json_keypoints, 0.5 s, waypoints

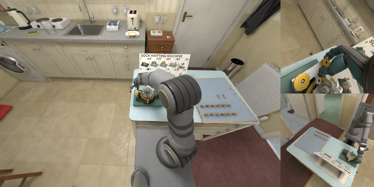R 493 199 122, -1 -1 -100, 93 36 -2, 31, tips 13 18 105, 20 61 105, 5 62 106. Base. Camera 12 161 699, 58 1 -81, 2 -100 0
{"arm": {"points": [494.9, 199.9, 241.9, 469.5, 189.3, 122.3, 517.3, 207.9, 121.5], "thumb": [13.2, 17.5, 104.8], "index": [20.5, 60.9, 105.4], "middle": [5.4, 62.0, 105.9]}, "base": [0.0, 0.0, 0.000]}

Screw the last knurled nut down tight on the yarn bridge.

{"arm": {"points": [495.5, 198.5, 246.8, 489.9, 173.5, 126.8, 501.0, 224.1, 126.9], "thumb": [13.1, 17.5, 104.8], "index": [20.5, 60.9, 105.3], "middle": [5.4, 61.8, 105.9]}, "base": [-0.1, -0.1, 0.000]}
